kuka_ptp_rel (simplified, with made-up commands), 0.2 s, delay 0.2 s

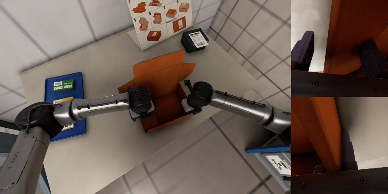R joints 48 51 -72 115 60 -86 46, 421 -242 30, 0 0 -100, 25 -97 0, 9. L joints 62 17 -85 107 63 -93 103, 407 -13 72, 1 -2 -100, 26 -97 2, 74. Torso joints 351. Base. Head -6 66. Camera 220 -7 677, 41 -4 -91, -11 -99 0

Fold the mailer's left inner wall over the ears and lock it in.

R: PTP_REL {A1 0.08, A2 0.15, A3 0.05, A4 -0.10, A5 0.08, A6 0.02, A7 -0.22}
R: GRIP(4.3)
L: PTP_REL {A1 -0.48, A2 -0.37, A3 -0.51, A4 -1.03, A5 -0.74, A6 0.51, A7 -0.45}
L: GRIP(20.6)
